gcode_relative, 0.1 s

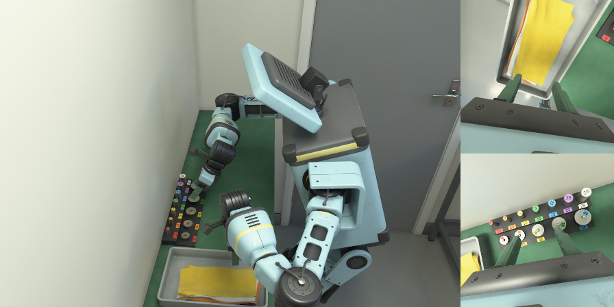R 469 14 135, 49 -4 -87, -8 -100 0, 68. L 304 309 152, 0 0 -100, 16 -99 0, 62. Base. Camera 244 1122 1148, 7 -79 -60, -100 -9 0

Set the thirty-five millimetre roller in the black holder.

T1 G91 G1 X-3.5 Y-14.1 Z6.2 A-0.1 B0.0 C-0.8 S72.9
T2 G91 G1 X0.1 Y0.3 Z0.2 A0.0 B0.0 C0.0 S69.1
